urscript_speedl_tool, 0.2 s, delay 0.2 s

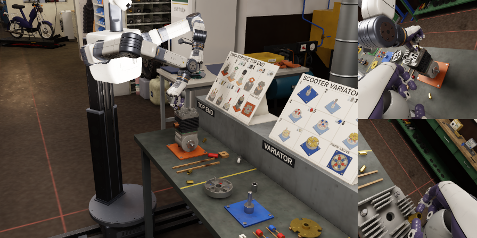R -10 572 1592, 0 100 0, -63 0 -78, 3, tips 18 34 106, 18 58 108, 6 45 62, -10 43 56, -22 42 51. L 72 465 1829, 0 100 0, 23 0 97, 15, tips 17 -26 106, 17 -68 107, 6 -43 74, -10 -40 66, -22 -40 59. Base. Camera 787, 0 36 93, 100 1 0

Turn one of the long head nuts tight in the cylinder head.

speedl(in_tool([0.004, 0.006, 0.001, 0.00, 0.00, -2.24]), a=5) # right
rq_move(217) # right
set_thumb([-0.004, -0.017, -0.004]) # right
set_index([-0.004, 0.020, 0.000]) # right
set_middle([0.000, -0.005, 0.028]) # right
set_ring([0.001, -0.007, 0.021]) # right
set_little([0.001, -0.007, 0.015]) # right
speedl(in_tool([0.000, 0.000, 0.000, 0.00, 0.00, 0.00]), a=5) # left
rq_move(216) # left
set_thumb([0.000, 0.000, 0.000]) # left
set_index([0.000, 0.000, 0.000]) # left
set_middle([0.000, 0.000, 0.000]) # left
set_ring([0.000, 0.000, 0.000]) # left
set_little([0.000, 0.000, 0.000]) # left
set_base([0.000, 0.000, 0.00])
